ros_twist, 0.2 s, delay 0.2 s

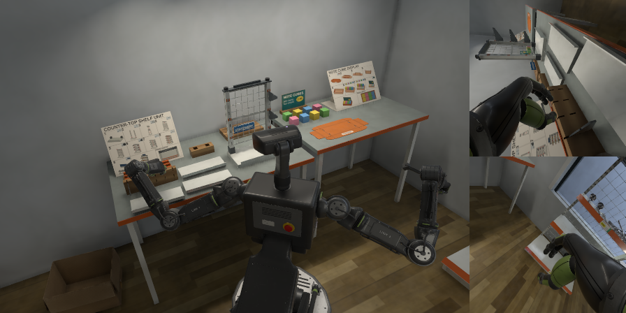R 289 -580 867, 7 -5 -100, 86 -50 8, 42, tips 15 18 124, 24 75 125, 6 75 125, -10 40 66, -21 39 59. L 125 694 864, 51 49 -71, -71 70 -3, 22, tips 15 -28 124, 24 -65 125, 6 -65 126, -10 -40 66, -21 -39 59. Base. Camera -976 -238 1798, 78 34 -53, 36 -93 -7

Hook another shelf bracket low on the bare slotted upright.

right_twist: {linear: {x: 0.000, y: 0.002, z: 0.001}, angular: {x: 0.00, y: 0.00, z: 0.00}}
right_gripper: {position: 0.042}
right_thumb: {thumb_x: 0.000, thumb_y: 0.000, thumb_z: 0.000}
right_index: {index_x: 0.000, index_y: 0.000, index_z: 0.000}
right_middle: {middle_x: 0.000, middle_y: 0.000, middle_z: 0.000}
right_ring: {ring_x: 0.000, ring_y: 0.000, ring_z: 0.000}
right_little: {little_x: 0.000, little_y: 0.000, little_z: 0.000}
left_twist: {linear: {x: -0.070, y: 0.062, z: -0.074}, angular: {x: 0.02, y: -0.01, z: 0.02}}
left_gripper: {position: 0.022}
left_thumb: {thumb_x: 0.000, thumb_y: 0.000, thumb_z: 0.000}
left_index: {index_x: 0.000, index_y: 0.000, index_z: 0.000}
left_middle: {middle_x: 0.000, middle_y: 0.000, middle_z: 0.000}
left_ring: {ring_x: 0.000, ring_y: 0.000, ring_z: 0.000}
left_little: {little_x: 0.000, little_y: 0.000, little_z: 0.000}
cmd_vel: {linear: {x: 0.000, y: 0.000}, angular: {z: 0.00}}
